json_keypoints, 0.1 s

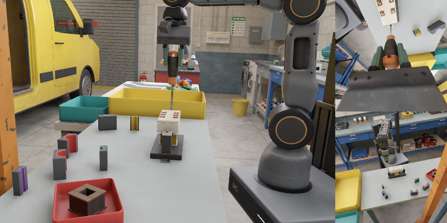R 363 -161 246, 0 0 -100, 96 -27 0, 31. Base. Camera 535 723 298, -17 -96 -22, -98 17 4
{"arm": {"points": [363.3, -160.7, 366.2, 338.6, -154.2, 246.2, 388.2, -168.0, 246.3]}, "base": [0.0, 0.0, 0.000]}

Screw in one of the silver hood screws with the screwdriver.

{"arm": {"points": [364.3, -160.9, 363.2, 355.9, -155.3, 243.2, 371.6, -167.7, 243.2]}}
